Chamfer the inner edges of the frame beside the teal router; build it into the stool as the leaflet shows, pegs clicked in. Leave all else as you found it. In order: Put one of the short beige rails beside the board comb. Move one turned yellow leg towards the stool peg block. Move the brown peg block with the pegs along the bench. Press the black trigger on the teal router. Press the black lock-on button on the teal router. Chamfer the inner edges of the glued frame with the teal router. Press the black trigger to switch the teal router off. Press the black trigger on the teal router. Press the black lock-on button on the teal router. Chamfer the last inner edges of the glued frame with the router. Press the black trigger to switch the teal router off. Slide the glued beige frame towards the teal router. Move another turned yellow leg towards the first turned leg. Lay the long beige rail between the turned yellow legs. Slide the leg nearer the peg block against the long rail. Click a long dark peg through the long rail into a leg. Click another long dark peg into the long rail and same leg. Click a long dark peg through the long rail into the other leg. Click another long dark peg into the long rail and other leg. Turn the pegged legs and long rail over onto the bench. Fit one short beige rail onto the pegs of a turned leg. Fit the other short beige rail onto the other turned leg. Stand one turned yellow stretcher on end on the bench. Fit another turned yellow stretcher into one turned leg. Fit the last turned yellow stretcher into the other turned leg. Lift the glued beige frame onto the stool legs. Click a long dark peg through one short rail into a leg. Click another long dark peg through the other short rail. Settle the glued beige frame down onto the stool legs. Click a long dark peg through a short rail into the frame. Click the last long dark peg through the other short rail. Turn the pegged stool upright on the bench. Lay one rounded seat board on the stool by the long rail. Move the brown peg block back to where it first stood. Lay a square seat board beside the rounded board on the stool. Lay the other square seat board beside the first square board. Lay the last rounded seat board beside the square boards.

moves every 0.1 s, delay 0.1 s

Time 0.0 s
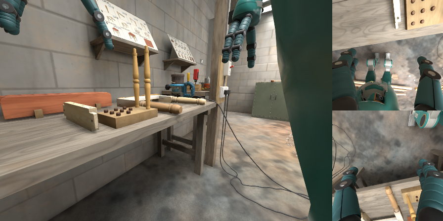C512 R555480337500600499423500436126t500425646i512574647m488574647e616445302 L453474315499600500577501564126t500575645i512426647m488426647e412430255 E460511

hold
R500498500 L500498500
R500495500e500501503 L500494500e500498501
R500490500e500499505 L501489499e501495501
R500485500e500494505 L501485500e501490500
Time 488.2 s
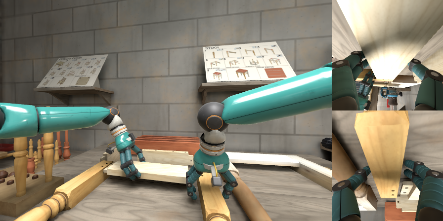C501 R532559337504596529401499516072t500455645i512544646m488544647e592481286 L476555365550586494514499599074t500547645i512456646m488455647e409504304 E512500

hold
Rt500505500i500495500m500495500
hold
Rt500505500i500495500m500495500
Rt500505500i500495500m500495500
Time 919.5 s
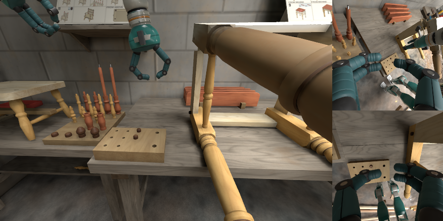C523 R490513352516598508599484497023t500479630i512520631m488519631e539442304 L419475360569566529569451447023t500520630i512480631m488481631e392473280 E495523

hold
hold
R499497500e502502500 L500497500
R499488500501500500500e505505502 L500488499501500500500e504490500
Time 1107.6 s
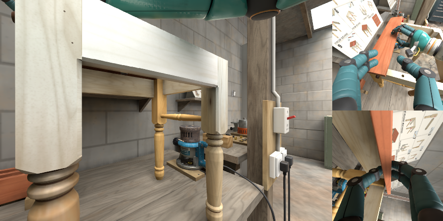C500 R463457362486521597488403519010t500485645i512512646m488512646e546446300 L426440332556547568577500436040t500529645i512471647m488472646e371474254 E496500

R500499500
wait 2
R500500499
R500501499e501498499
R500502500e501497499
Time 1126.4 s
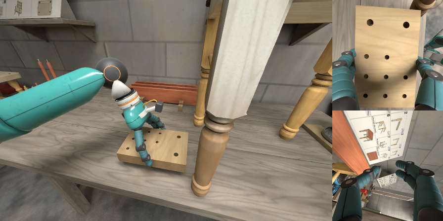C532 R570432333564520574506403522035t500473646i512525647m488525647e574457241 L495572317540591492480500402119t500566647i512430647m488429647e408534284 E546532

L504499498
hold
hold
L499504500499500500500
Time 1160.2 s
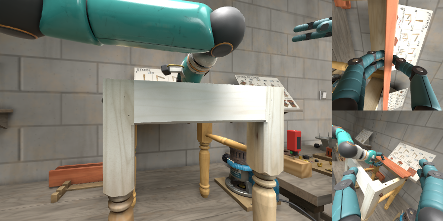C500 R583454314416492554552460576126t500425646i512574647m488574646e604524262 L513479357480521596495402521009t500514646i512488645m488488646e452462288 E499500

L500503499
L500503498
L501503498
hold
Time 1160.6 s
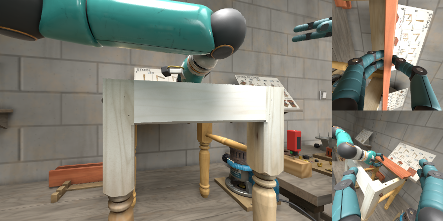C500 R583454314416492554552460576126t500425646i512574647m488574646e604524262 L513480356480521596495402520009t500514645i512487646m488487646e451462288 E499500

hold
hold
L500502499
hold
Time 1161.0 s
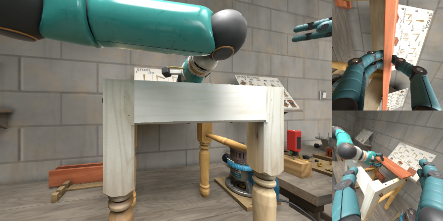C500 R583454314416492554552460576126t500425646i512574647m488574646e604524262 L513480356480521596495402520009t500514645i512487646m488487646e452463288 E499500

L500503499
L500504498
L500504498
L501504499
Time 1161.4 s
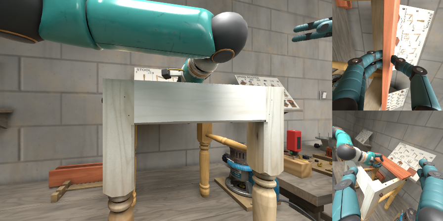C500 R583454314416492554552460576126t500425646i512574647m488574646e604524262 L513482355480521596495402520009t500513645i512486646m488486647e452463288 E499500

L501503499
L500503499
hold
hold
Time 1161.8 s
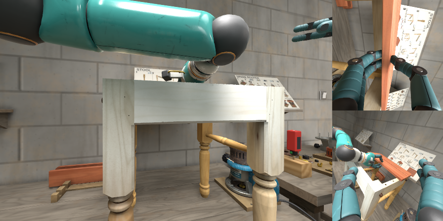C500 R583454314416492554552460576126t500425646i512574647m488574646e604524262 L514482355480520596495402520009t500513645i512486647m488486647e452464288 E499500

hold
Lt500487494i500514494m500513494
L500500499t500499500i500501500m500501500
Lt500501500i500499500m500498500
L500498500t500502500i500497500m500497500
L500498499t500502499i500496499m500496499
L500497498t500507499i500492499m500492499
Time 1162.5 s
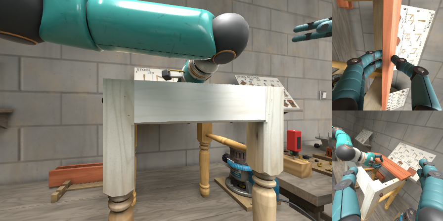C500 R583454314416492554552460576126t500425646i512574647m488574646e604524262 L514482355480521596495402521015t500516645i512483647m488483647e452464288 E499500

L501497497t500508501
L501498497t500506501i500496500m500496500
L501499497
L501498496
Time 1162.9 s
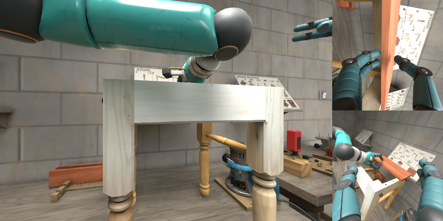C500 R583454314416492554552460576126t500425646i512574647m488574646e604524262 L514481354480521596495402521029t500523645i512477646m488477646e452463288 E499500

L501497492t500501500
L502495489
L503494488
L503492488
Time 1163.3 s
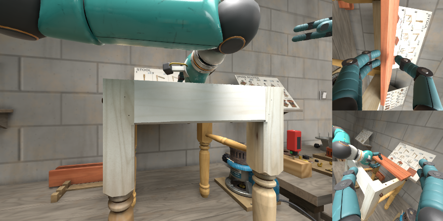C500 R583454314416492554552460576126t500425646i512574647m488574646e604524262 L514480350480521596495402521030t500524646i512477646m488477646e452462288 E499500

L502484489e502487497
L502475491
L502470492
L501471494
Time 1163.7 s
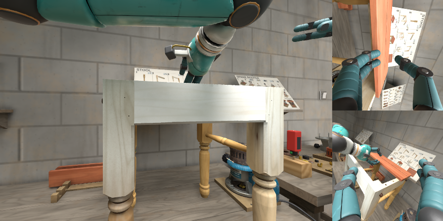C500 R583454314416492554552460576126t500425646i512574647m488574646e604524261 L516471345480521596495402521030t500524646i512477646m488477646e453457287 E499500

L501476495
L500482496
L500490498
hold
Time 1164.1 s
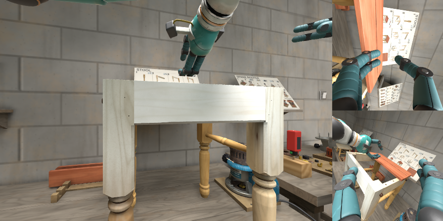C500 R583454314416492554552460576126t500425646i512574647m488574646e604524261 L516462343480521596495402521030t500524646i512477646m488477646e453452285 E499500

hold
L492493508503501494500
L483484515506503487500
L472480519508505482500
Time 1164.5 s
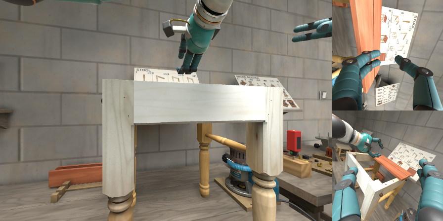C500 R583454314416492554552460576126t500425646i512574647m488574646e603524261 L514459345482520596489402518030t500524646i512477646m488477646e451451285 E499500

L465480520508505478500
L460483517507504475500
L458486513506503474500
L457490508504502474500
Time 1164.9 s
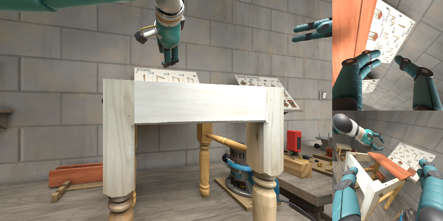C500 R583454314416492554552460576126t500425646i512574647m488574646e604524261 L498451353494513599457410509030t500524646i512477646m488477646e431455286 E499500

L456494505503501475500
L454497503503501475500
L454499502502500474500
L453502500501499474500e460518482
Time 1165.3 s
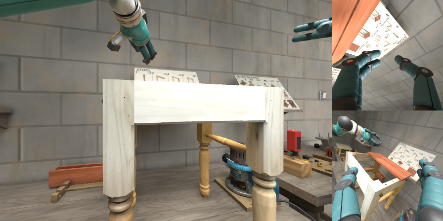C500 R583454314416492554552460576126t500425646i512574647m488574646e604524261 L478448355501509600426433507030t500524646i512477646m488477646e411464282 E499500

L454505498501498474500e461518479
L454507496501498474500
L454508495500497474500
L454512495499497474500
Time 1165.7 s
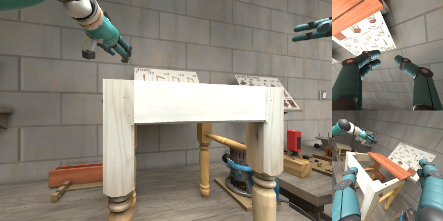C500 R583454314416492554552460576126t500425646i512574647m488574646e604524262 L458450354502508600405468504030t500524646i512477646m488477646e393472273 E499500

L454513494500496475500
L453515492499495475500
L454516491498495474500
L454518490498494474500
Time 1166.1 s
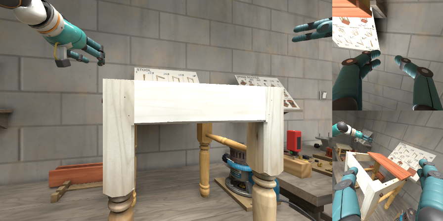C500 R583454314416492554552460576126t500425646i512574647m488574646e604524261 L437457351499509600400507499030t500524646i512477646m488477646e380480260 E499500

L455521489498494475500
L455523489498493475500e479507462
L456524488497492476500e482505463
L456525487496491476500
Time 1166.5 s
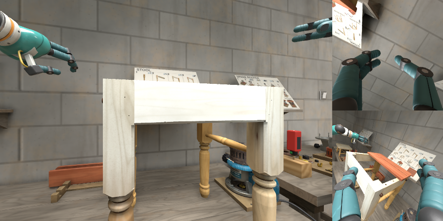C500 R583454314416492554552460576126t500425646i512574647m488574646e604524262 L417466346494514599411544489030t500524646i512477646m488477646e370485244 E499500

L457527487496491476500
L459529487495490476500
L459531486494490477500
L459533486494489477500
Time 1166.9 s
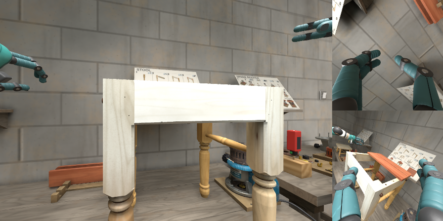C500 R583454314416492554552460576126t500425646i512574647m488574646e604524262 L398478340488525596435572474030t500524646i512477646m488477646e364488228 E499500

L460534485493488478500
L462536485492487478500
L463536485492487479500
L465537485492487479500
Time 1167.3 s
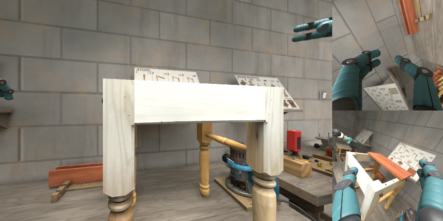C500 R583454314416492554552460576126t500425646i512574647m488574646e604524262 L380494333482540590469585456030t500524646i512477646m488477646e363496217 E499500

L466539485491487480500
L468540486489487481500
L470540486488486481500
L471541486488485482500
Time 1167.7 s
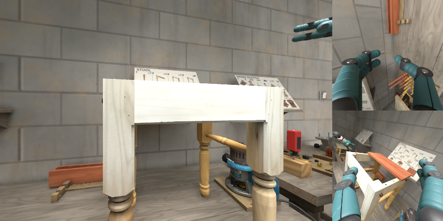C500 R583454314416492554552460576126t500425646i512574647m488574646e604524262 L365512327481558579506581441030t500524646i512477646m488477646e364503212 E499500

L473541487487485483500
L476541487486486484500
L478541488485486484500
L479542489484486485500
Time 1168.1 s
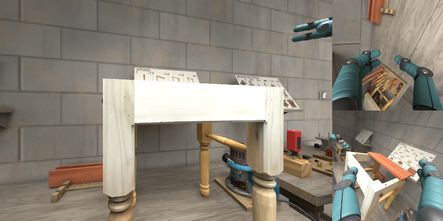C500 R583454314416492554552460576126t500425646i512574647m488574646e604524262 L354531320483578560539562432030t500524646i512477646m488477646e365506212 E499500

L481541491484486486500
L484541492483486487500
L487540493481486488500
L489538495480487489500
